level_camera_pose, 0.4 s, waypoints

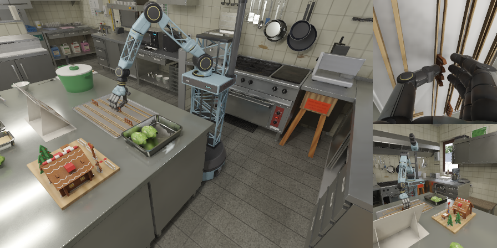R -509 757 1314, -17 96 -21, -59 -27 -76, 20, tips 0 1 169, 30 45 178, 0 44 178, -30 46 179. Base. Camera 794, 2 57 82, 100 -3 0
R373689579483596479441473424020t500500500i500500500m500500500r500500500 B500500500

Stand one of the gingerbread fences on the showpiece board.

R373689579483596479441473424010m500489501
